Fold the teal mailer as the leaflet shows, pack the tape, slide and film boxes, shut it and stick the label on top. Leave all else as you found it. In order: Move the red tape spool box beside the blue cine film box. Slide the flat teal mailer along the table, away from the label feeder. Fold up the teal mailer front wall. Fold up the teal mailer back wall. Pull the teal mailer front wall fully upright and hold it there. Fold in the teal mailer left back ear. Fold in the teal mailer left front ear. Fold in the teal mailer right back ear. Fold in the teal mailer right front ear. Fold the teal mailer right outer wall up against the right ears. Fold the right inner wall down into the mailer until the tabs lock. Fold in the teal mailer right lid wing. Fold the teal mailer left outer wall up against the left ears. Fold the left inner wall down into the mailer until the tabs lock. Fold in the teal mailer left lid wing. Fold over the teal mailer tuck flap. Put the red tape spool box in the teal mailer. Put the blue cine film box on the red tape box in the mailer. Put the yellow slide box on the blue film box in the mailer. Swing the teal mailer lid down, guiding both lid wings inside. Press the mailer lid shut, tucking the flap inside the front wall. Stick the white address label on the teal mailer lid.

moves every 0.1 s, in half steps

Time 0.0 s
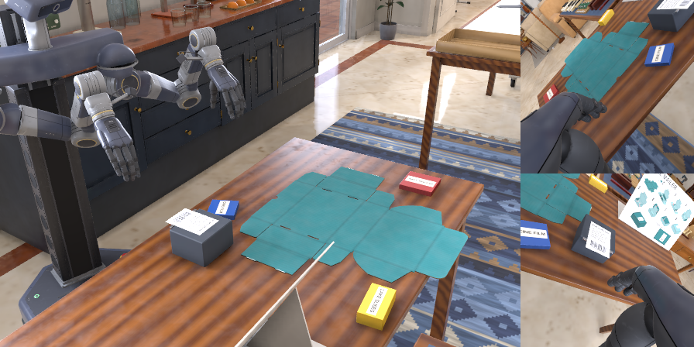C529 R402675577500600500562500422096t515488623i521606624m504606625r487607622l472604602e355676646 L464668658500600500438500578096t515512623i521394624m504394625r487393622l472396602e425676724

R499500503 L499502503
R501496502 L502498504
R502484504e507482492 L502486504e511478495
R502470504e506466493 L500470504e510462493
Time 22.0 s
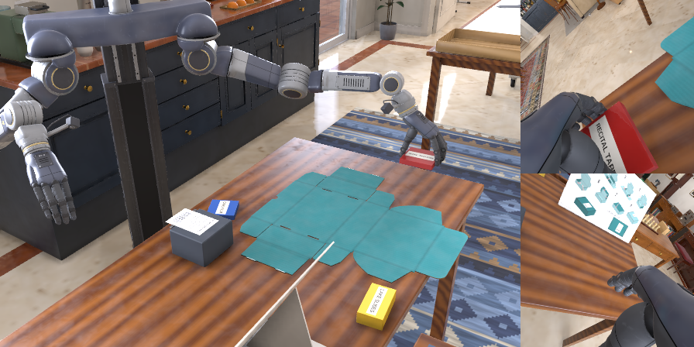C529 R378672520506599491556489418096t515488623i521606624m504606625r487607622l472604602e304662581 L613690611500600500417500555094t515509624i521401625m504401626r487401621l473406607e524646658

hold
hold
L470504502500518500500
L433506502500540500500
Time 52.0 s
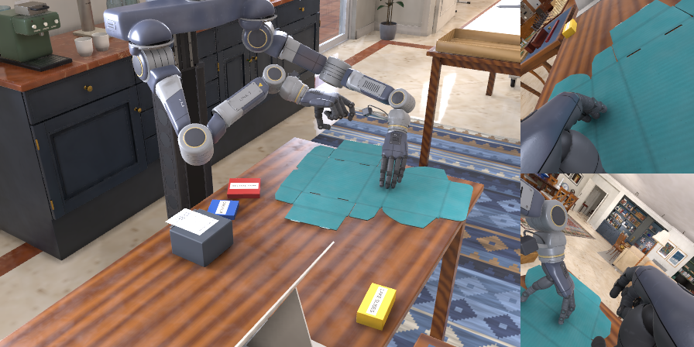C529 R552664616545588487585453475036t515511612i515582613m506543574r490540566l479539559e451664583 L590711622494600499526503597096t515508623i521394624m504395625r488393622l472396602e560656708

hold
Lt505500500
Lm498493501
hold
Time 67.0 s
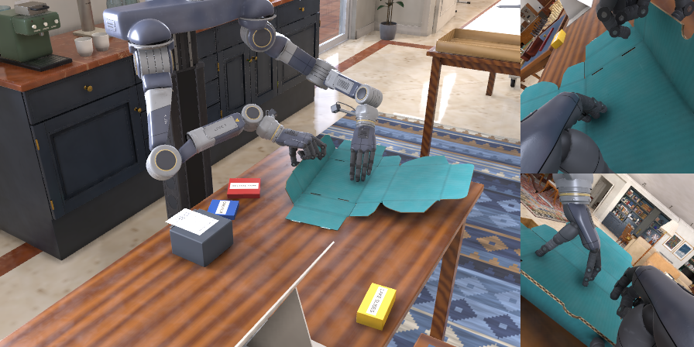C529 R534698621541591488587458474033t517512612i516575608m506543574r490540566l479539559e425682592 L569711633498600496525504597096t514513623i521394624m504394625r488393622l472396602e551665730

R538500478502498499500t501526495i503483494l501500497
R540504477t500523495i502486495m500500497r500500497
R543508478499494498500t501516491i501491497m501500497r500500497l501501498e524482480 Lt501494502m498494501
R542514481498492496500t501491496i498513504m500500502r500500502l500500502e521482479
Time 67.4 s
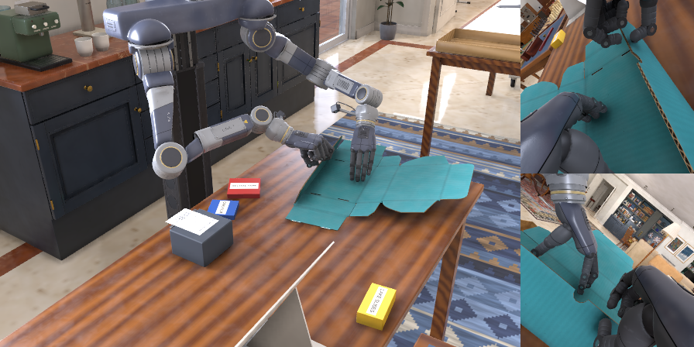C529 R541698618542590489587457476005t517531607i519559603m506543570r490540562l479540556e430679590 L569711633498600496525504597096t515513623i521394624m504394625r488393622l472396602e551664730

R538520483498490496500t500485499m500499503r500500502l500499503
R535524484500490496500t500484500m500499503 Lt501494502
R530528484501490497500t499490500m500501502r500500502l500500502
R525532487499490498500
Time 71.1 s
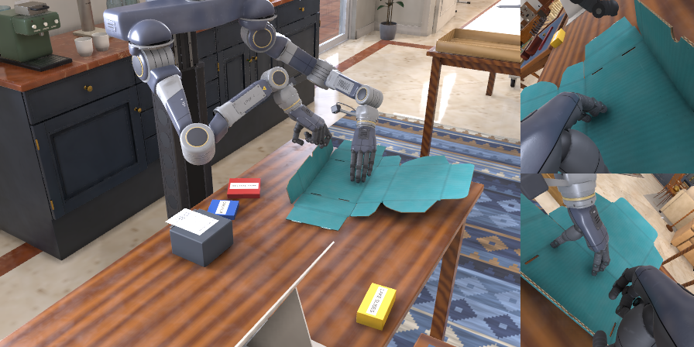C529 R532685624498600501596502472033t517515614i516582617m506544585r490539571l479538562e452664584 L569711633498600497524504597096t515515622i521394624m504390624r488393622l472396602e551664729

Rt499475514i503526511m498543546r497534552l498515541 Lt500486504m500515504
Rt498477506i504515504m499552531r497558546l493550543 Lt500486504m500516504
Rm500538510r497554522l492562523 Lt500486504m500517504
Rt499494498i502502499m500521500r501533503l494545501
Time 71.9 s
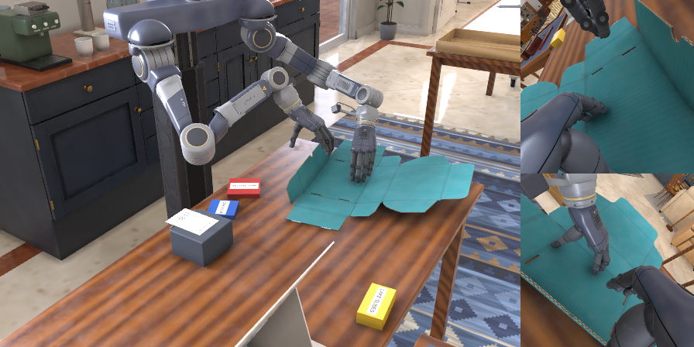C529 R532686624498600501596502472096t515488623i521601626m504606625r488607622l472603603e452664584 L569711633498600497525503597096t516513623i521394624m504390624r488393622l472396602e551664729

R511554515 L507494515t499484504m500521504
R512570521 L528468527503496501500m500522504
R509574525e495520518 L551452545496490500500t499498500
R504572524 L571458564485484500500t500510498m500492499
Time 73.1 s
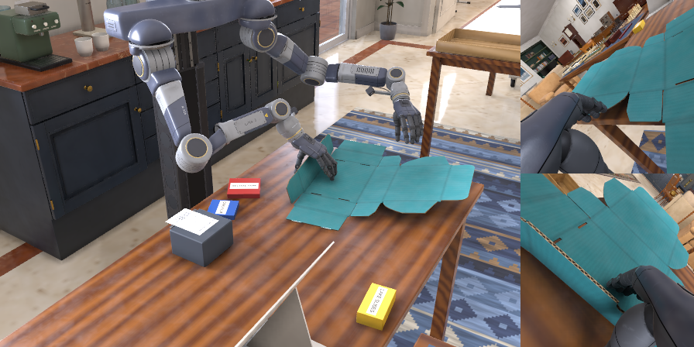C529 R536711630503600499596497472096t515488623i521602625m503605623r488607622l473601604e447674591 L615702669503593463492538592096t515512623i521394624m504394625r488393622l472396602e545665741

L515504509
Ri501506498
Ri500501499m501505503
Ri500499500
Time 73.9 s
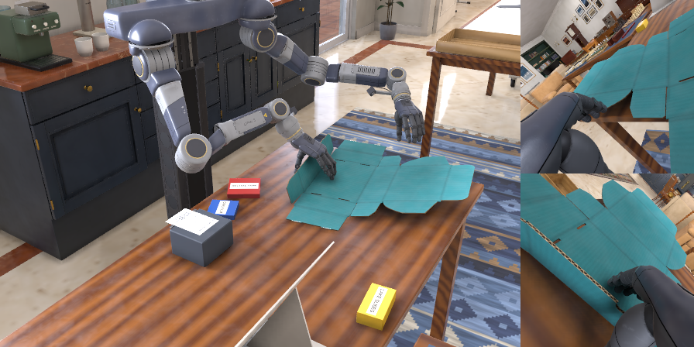C529 R536711630504600499596495471096t515488623i521606624m504604626r488607622l472602604e447674591 L616702669504593462491538592096t515512623i521394624m504394625r488393622l472396602e545665741

Rm502508501
Rm502509501
hold
Rm502510500
Lt507496502i500497499m500499500
Rm502510500 Lt535476501i501488495m500491498r500496499
Rm502510500 Lt557445488i503475485m500475493r498486494l497496497
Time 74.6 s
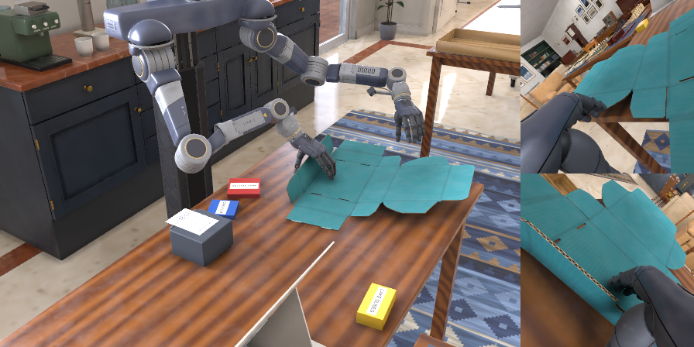C529 R536711630504600498596495471096t515488623i521606624m504605626r488607622l472602603e447674591 L616702669504593462491538592096t520509624i522392623m504393625r488393622l472396602e545665741

Rm502511499 Lt550421468i504470478m500465485r497475487l493490492
Lt511414454i504478482m501467481r496472482l490485486
Lt484439464m501483488r497483488l492489490
Li501494494m500492492r498490491l495494494
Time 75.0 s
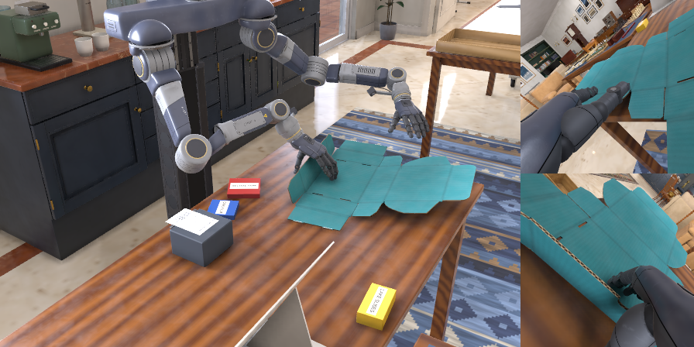C529 R536712630504600499596496471096t515487622i521606624m505615624r488607622l472602603e447674591 L616703669504593462491538592036t570408581i526363605m505351606r483362604l462381590e545665741

Rm501499502 Lt489491495i501496496m500498498r499494494l498497496
Rt501501501m500495503 Lt494502506i502505504m500522515r500508506l499501500
Rm500493503 Lt491511513i503514512m500580518r503558521l503527516
Rt501502501m500491503 Lt484517516i502519514m501605478r507598494l512569509
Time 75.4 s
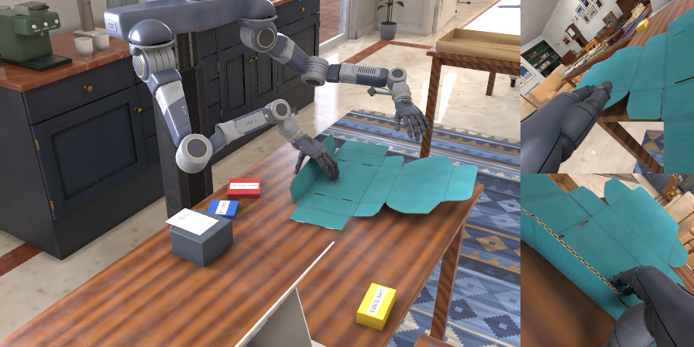C529 R536712630503600499596497472096t515487623i521607624m505617624r488607622l472603603e447674591 L616703669504593462491538592013t555403584i528367608m504384624r483379615l461387594e545665741

Rm500489503 Lt479519514i501521512m501576442r507585451l516578474
Ri500498501m500487504 Lt483511504i500516508m501528447r505540441l511549452
Rt501503501m500485504 Lt491506501l507513464
Rm500484504 Lm500500493l503499485
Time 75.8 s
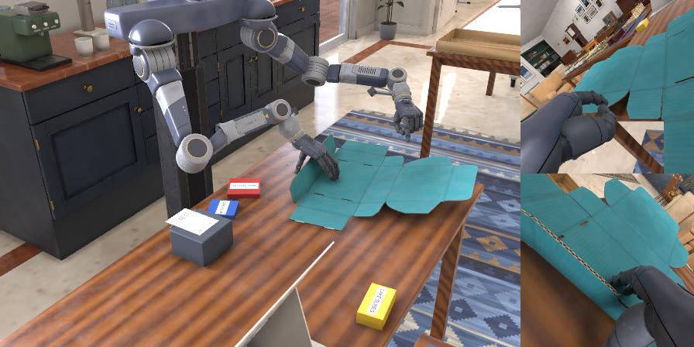C529 R537712630503600499596497472096t515486622i521606624m505616623r488607622l472603603e447674591 L616703669503593463491538592000t534420595i529388620m505460568r490463565l477464563e545665741

Rm499482504 Lr500500497l501499495
Rt501504501m499480504 L505520491499498498500t500501500l500500498
Rm499479504 L512546479497494499500l500500499
Rt501505501m500477504 L514562472496492500500
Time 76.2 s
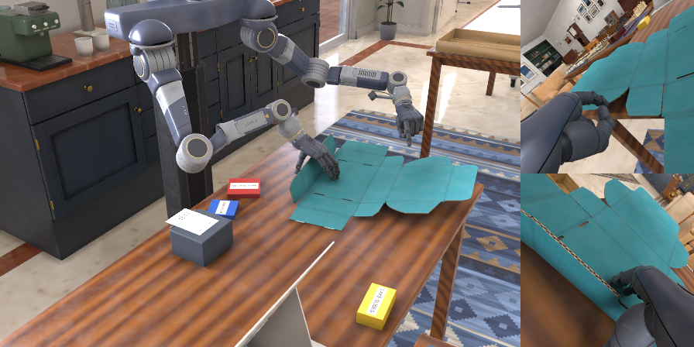C529 R537712630503600499596497472096t515487622i521605624m504615623r488607622l472603603e447674591 L618707667505592462489539592000t533422594i529390621m505460564r490463559l478463555e545667738

Rm500476504 L511562471496494500500
Rt501505501m500474504 L508548470497496499500
Rt501505502m499473504 L504532465
Rt501506502m499472504 L500516461
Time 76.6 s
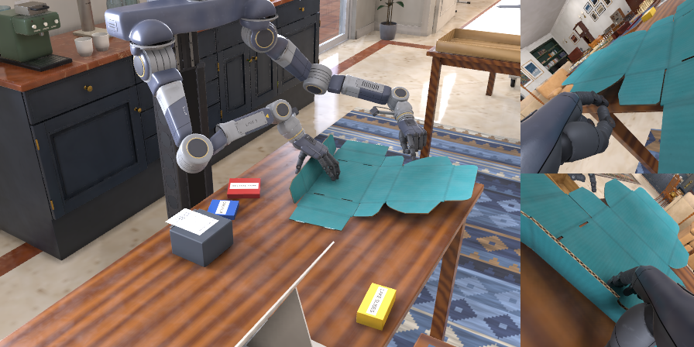C529 R537712630503600499596497472096t516488623i521605625m504614623r488607622l472603603e447674591 L620718660506591460487541590000t533422594i529390621m505460564r490463559l478463555e546669731

Ri500501500m499470504 L500506456e512494483
Rm500469503 L500502452500502500500
Rt500504501m500469503 L503502448500504500500
Rt500503500m500470502 L498498448497510499500
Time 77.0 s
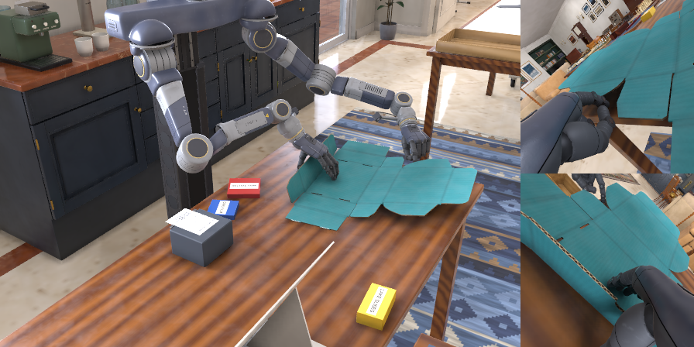C529 R537711630504600499596496472096t516490624i521604625m503608624r488607622l472603603e447674591 L620718652505591460487540591000t533422594i530392622m505460564r490463559l478463555e550668725

Rt500501499m501474502 L495484450496518500500
Rm501479502 L488470459496524500500i499496499
Rt499500500 L484458470493528499500i498496499
Rt499501501m502486503 L477454482491532500500i499495498
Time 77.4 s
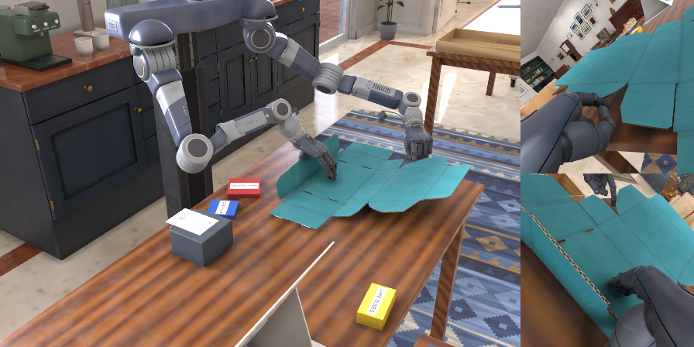C529 R537711630504600499596496471092t516492623i521604625m502594624r488607622l472603603e447674591 L618714643500590457501543590000t533422594i528394623m505460564r490463559l478463555e555664718

Rm503490503 L469454490494532501500
Rm503494503 L463460497496528502500
Rm503498504 L460466503498524501500i502493497
Rt500499499m504501504 L458470508500522500500i503492497e500494524
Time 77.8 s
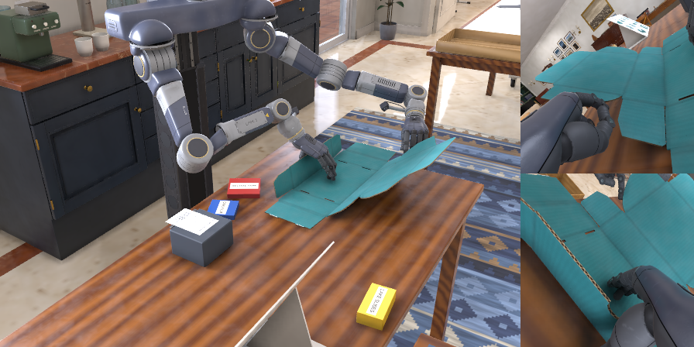C529 R537711629503600498596496471089t515493624i521604625m503590624r488607622l472603603e447674591 L611705642489588454520547586000t533422594i526397623m505460564r490463559l478463555e557660717

Rt500498499m504504504 L454476510502520499500i504491497e498496529
Rt500499499m504507504 L453482513504518498500i505489496
Rm504510504 L452488515504516500500
Rt500498500m504512503 L456498520504512500500i501498499
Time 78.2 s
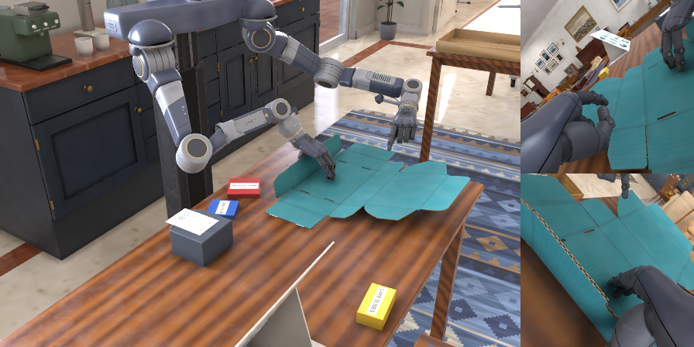C529 R536711629504600498596496471091t516492623i521604625m504592625r488607622l472603603e447674591 L601700645485589458532545583000t533422594i530387620m505460564r490463559l478463555e555661723

Rt499496500m504516502 L456506520504510500500i499503501
Rm504518501 L459514521505508498500
Rm504520501 L461520520507504497500
Rm505522500 L463524519508498499500
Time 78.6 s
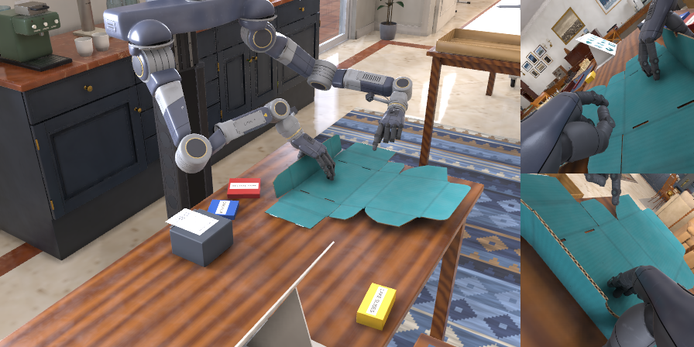C529 R536711629504600498595496470096t515488623i521604625m504595626r488607622l472603603e447674591 L592702649484591462537541583000t533422594i529389621m505460564r490463559l478463555e550666730

Rm505523499 L467528519508492499500e466520537
Rm504520498 L472528517508490499500
Rm503517498 L477524513507490497500
L485518507505494498500
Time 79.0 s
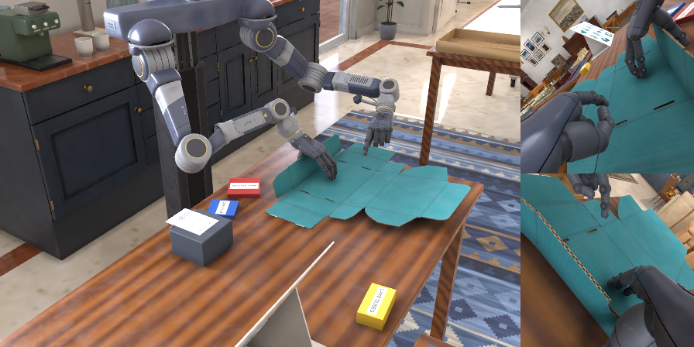C529 R536711630504600499596496471096t514487623i521604625m506613624r488607622l472603603e447674591 L585707653488594467532535588000t533422594i529390621m505460564r490463559l478463555e542670737

Rt501500500 L495510502
Ri501502499m501500501
Rm500498502
Rt501502501m499495503
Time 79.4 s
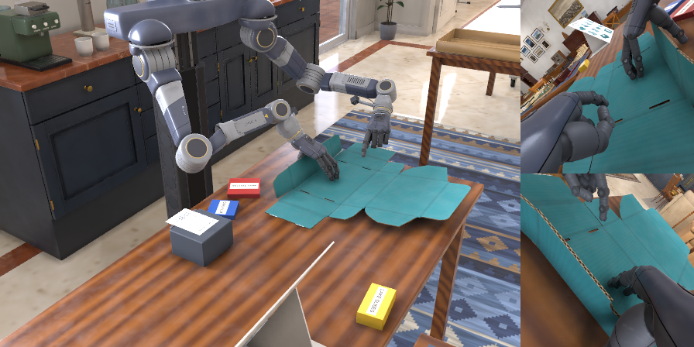C529 R536712630503600499596497472096t515487622i520604625m507620623r488607622l472603603e447674591 L584708654489594468531534589000t533422594i529390621m505460564r490463559l478463555e541671738

Ri501503499m499493503
Rm498491503 L515494493496504502500
Ri501504499m498489504 L534478483491512504500
Rt502502501i502504499m498487504 L549468473487512506500
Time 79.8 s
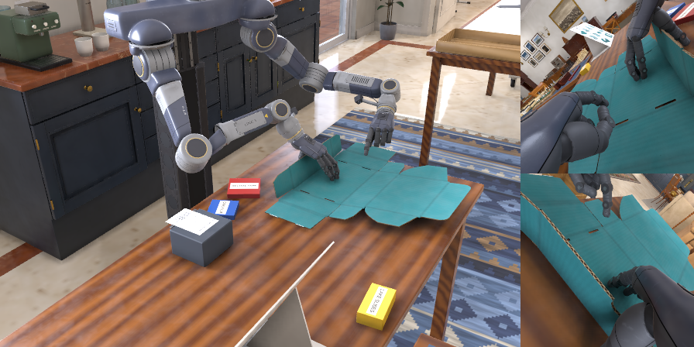C529 R536712631503600499596497472096t515487623i520605624m506619624r488607622l472603603e447674591 L588705652486593465534537586000t533422594i529390621m505460564r490463559l478463555e545669734

Rm497484504 L557468470489506505500
Rt502503501m497482504 L559480471491498504500
Rt502504501m497480503 L561492470492490501500
Rm497478503 L561510479496482500500
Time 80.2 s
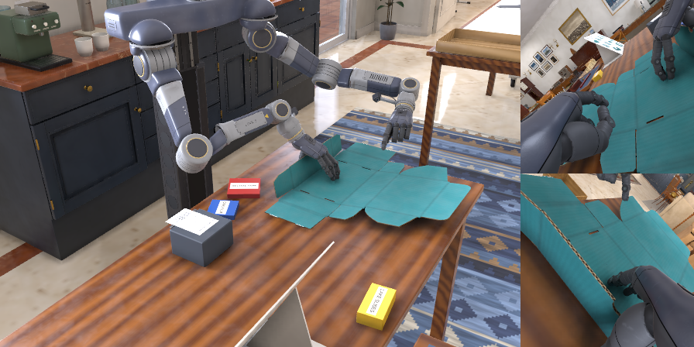C529 R537712630503600499596497473096t515486622i522606624m505617623r488607622l472603603e447674591 L600700646483589458533545583000t533422594i529390621m505460564r490463559l478463555e555662723

Rm498475503 L558530491500478500500e516484477
Rt501505501m498474503 L549542506505478498500
Rt501505501i500501499m498473503 L542546514509478496500
Rt501506502m498473504 L527536512507484497500
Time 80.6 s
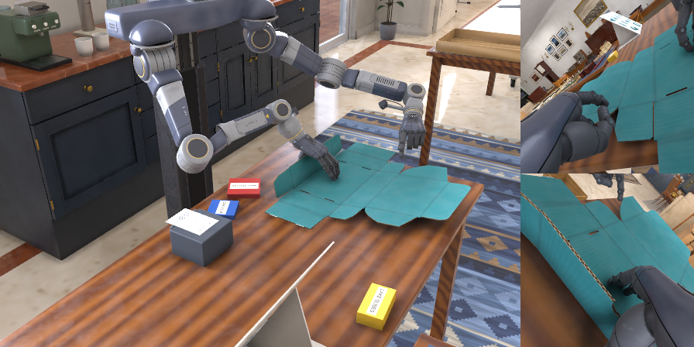C529 R537712630503600499596497473096t516487622i522606624m504612623r488607622l472603603e447674591 L611707646490590458521543588000t533422594i529390621m505460564r490463559l478463555e557660719

Rt501506502m499474504 L511520506
Rt500506502m499475504 L503506501502498499500
Rt500505501
Ri500504498
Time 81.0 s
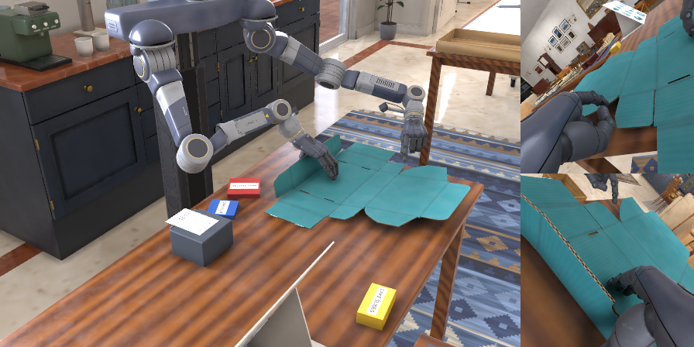C529 R537711630504600499596496473096t516491624i521603625m503606624r488607622l472603603e447674591 L614710647493591460517541590000t533422594i529390621m505460564r490463559l478463555e557660719

hold
Rt500503500i500503499m500478503
Rt499501500m500478504
Ri500502499
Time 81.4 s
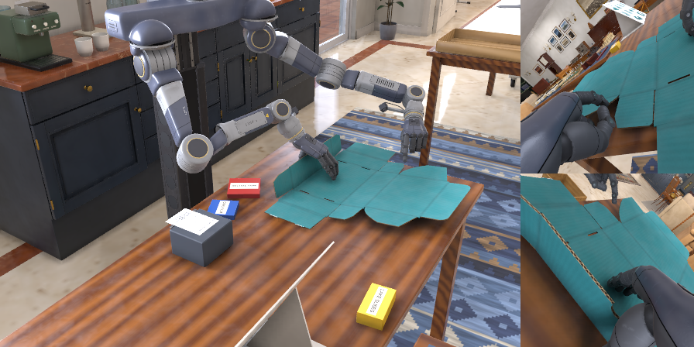C529 R537711630504600499596496473096t516492623i521605625m504606624r488607622l472603603e447674591 L614710647493591460517541590000t533422594i529390621m505460564r490463559l478463555e557660719

Rt499500500
hold
hold
Rm500480504
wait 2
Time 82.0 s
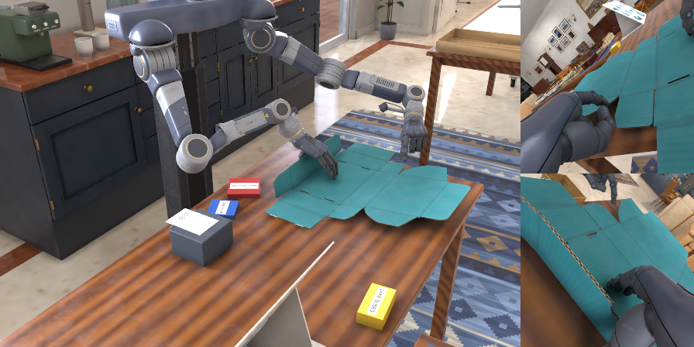C529 R537711630505600499596495472096t516492623i521602626m504605626r488607622l472603603e447674591 L614710647493591460517541590000t533422594i529390621m505460564r490463559l478463555e557660719

hold
L499502498
Rm500481503
Rm500481502
hold
Rm499482502
hold
hold
hold
Rm500483503
Rm500483503
Rm500483502
hold
hold
Rm500483503
Rm500484503
hold
Rm499484503
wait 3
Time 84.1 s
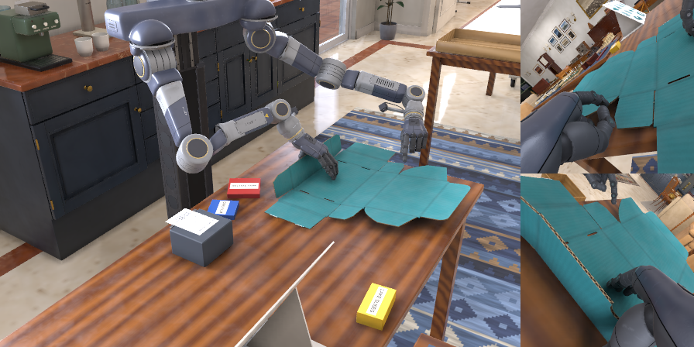C529 R537711630504600499596496472096t516492623i521602625m504606625r488607622l472603603e447674591 L614710647493591460517541590000t533422594i529390621m505460564r490463559l478463555e557660719

hold
hold
hold
Rt501500500m500485503
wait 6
Rm499485503
hold
hold
hold
hold
hold
Rt500500499
hold
Rt500501500m499486503
Rt501501501
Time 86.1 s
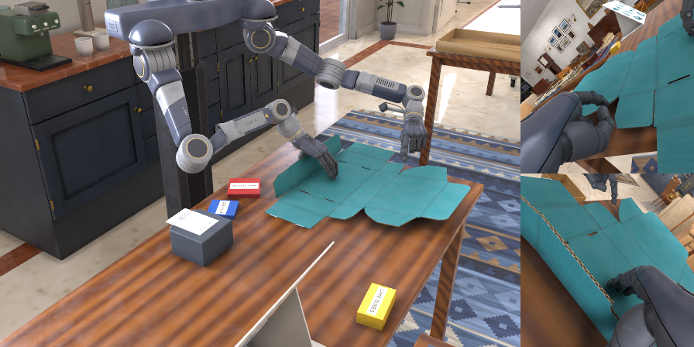C529 R537711630504600499596495472096t516492623i521602625m504606625r488607622l472603603e447674591 L614710647493591460517541590000t533422594i529390621m505460564r490463559l478463555e557660719

Rt500501501
hold
Rm500486503
hold
hold
Rt499500500
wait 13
Rm499487504
hold
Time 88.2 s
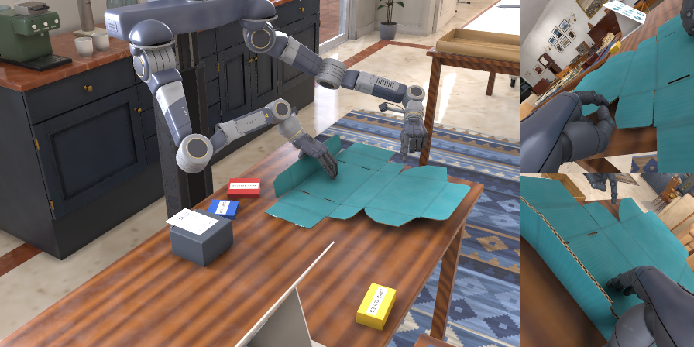C529 R537711630504600499596496472096t516493624i521602625m504606625r488607622l472603603e447674591 L614710647493591460517541590000t533422594i529390621m505460564r490463559l478463555e557660719

hold
Rt499499499
Rm500486503
hold
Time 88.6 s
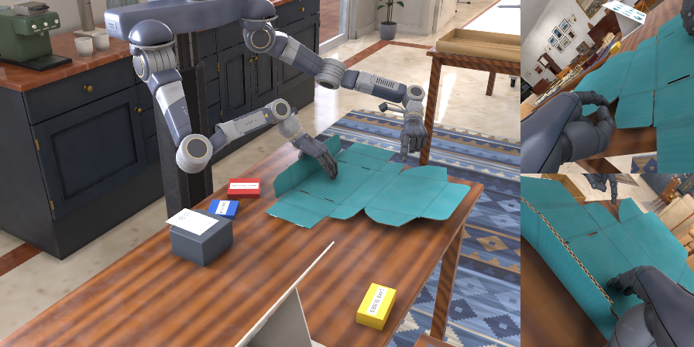C529 R537711630504600499596495472096t515492623i521602625m504607626r488607622l472603603e447674591 L614710647493591460517541590000t533422594i529390621m505460564r490463559l478463555e557660719

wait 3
Rt501500500m500487502
hold
hold
Rm499487503
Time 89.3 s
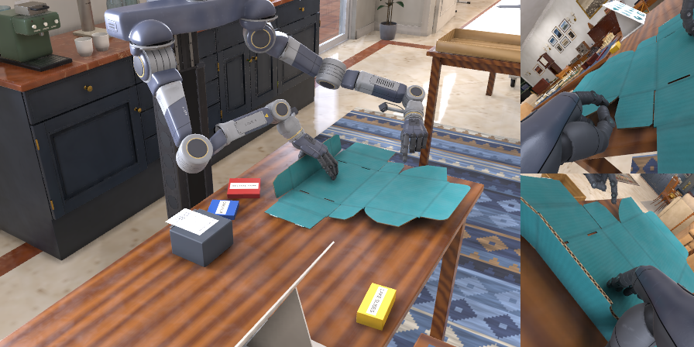C529 R537711630504600499596496472096t515492623i521603625m504606625r488607622l472603603e447674591 L614710647493591460517541590000t533422594i529390621m505460564r490463559l478463555e557660719

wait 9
Rm499486504
Rt501500501
hold
hold
Rm500486503
hold
hold
hold
hold
hold
hold
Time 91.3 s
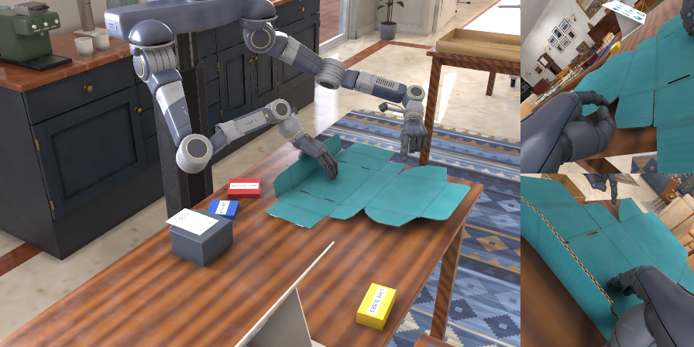C529 R537711630504600499596495472096t516492624i521603625m504606625r488607622l472603603e447674591 L614710647493591460517541590000t533422594i529390621m505460564r490463559l478463555e557660719

Rt500500499
hold
hold
Rt500501501
hold
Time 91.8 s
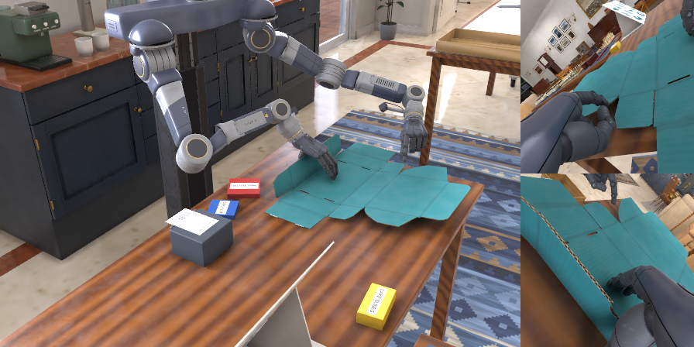C529 R537711630504600499596495472096t516492623i521603625m504606625r488607622l472603603e447674591 L614710647493591460517541590000t533422594i529390621m505460564r490463559l478463555e557660719

hold
R488510503502500510500 L511498528500498500500
R488484508502500505500 L523494560500496500500
R489450509503500503500t499498499 L517494580500486500500
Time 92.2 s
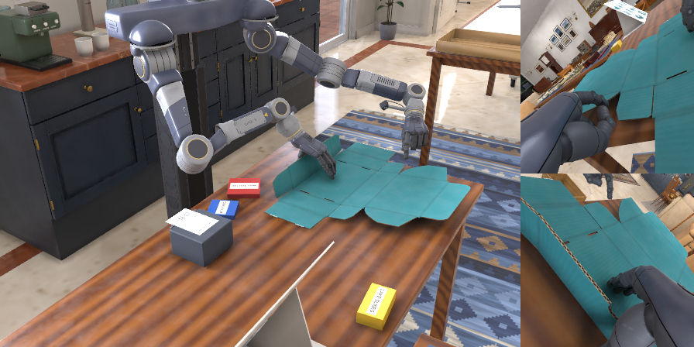C529 R536710631504600499596496472093t516493624i521604625m504597628r488607622l472603603e447674591 L616710653493591460515540590000t533422594i529390621m505460564r490463559l478463555e557660721

R492420506500498500500t499496499m500501499e526466484 L497494591500478500500
R490412498495488498500t499496499m500510497e523456472 L484496595500472500500
R489420485490474498500m500511497e510456465 L478498591500470500500
R490452467486454498500m500508498e480466456 L474502589500468500500e422536575
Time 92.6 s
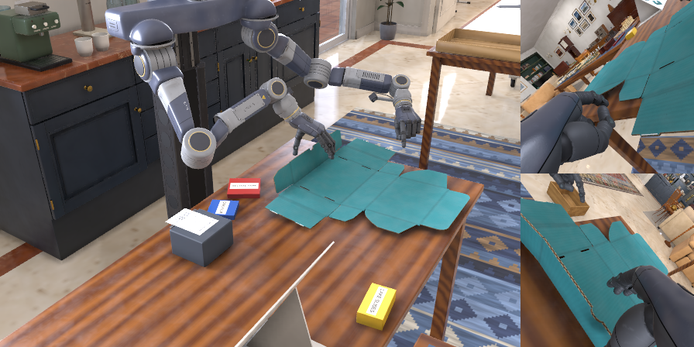C529 R535694631505600497598494479096t515489623i521604625m504601626r488607622l472603603e450667586 L615709671500591459500541591000t533422594i529390621m505460564r490463559l478463555e544667739

R489484457480440496500t500499500e454472451 L474502589500468500500e420530565
R487502451477434493500e442470449 L474500589500468500500e420528552
R487502451474432492500 L476500588500468500500e422526537
R488502450475430494500 L479500584500470500500e429522528
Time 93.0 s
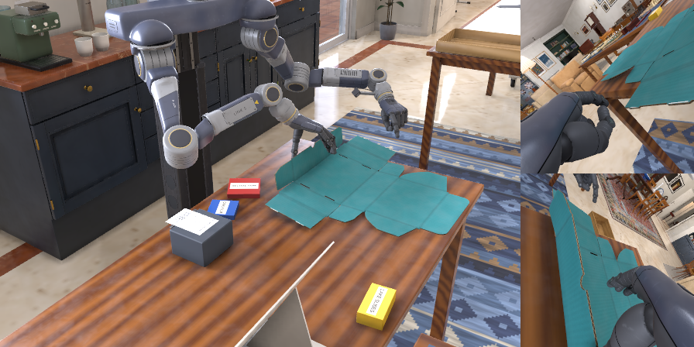C529 R533690621513598485597491524096t515488623i521604625m504606625r488607622l472603603e439660575 L611708690510591461478541589000t533422594i529390621m505460564r490463559l478463555e526674751

R489506452475432494500 L481500574500474500500e440522512
R490522454478438495500 L489502543500484500500
R491542460482446495500 L495502513
R493566475489468496500
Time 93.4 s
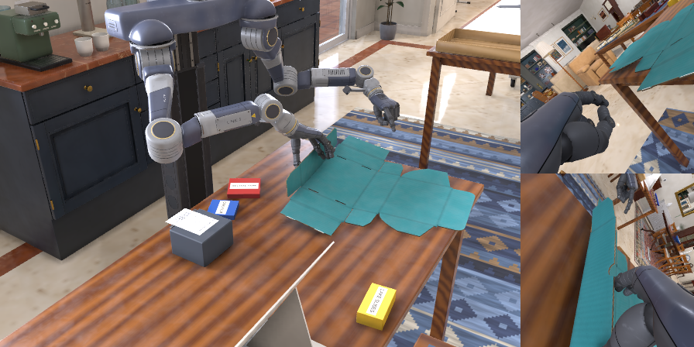C529 R532692611526594478574495568096t515488623i521604625m504606625r488607622l472603603e431653569 L608708702517591462464541584000t533422594i529390621m505460564r490463559l478463555e517677752

R496580491495488498500
R498572501
R496556502
R496540502
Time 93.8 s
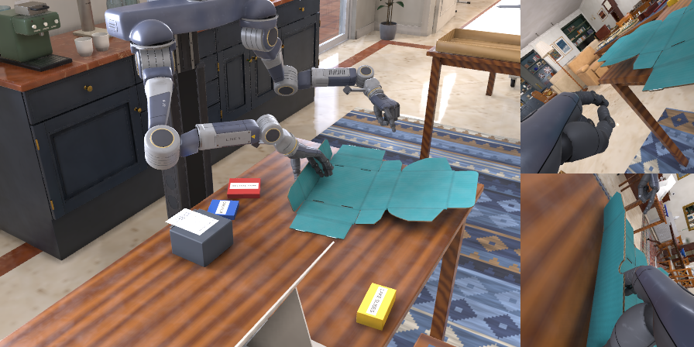C529 R532708609530593477567497575096t515487623i521604625m504606625r488607622l472603603e429660572 L608708702516591462464541584000t533422594i529390621m505460564r490463559l478463555e518677752

R497532499
R498530501i500502499
R497530499i501502499
R497530497
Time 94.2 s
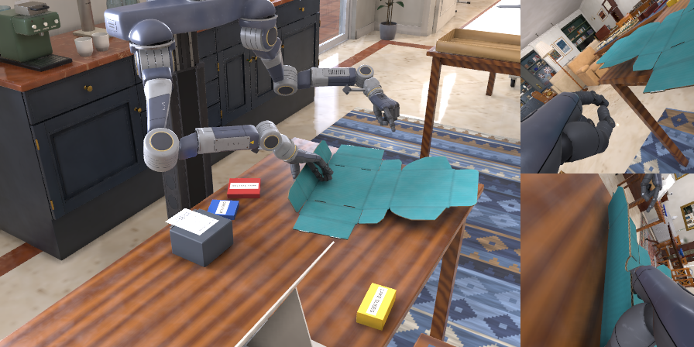C529 R532712609531592478567496574096t513486622i519604624m504606625r488607622l472603603e428662574 L608708703516591462464541584000t533422594i529390621m505460564r490463559l478463555e518677752

R498528496499498503500t502503501i503503499
hold
R498528495t504505501i504503499
Rt504506502i505503499
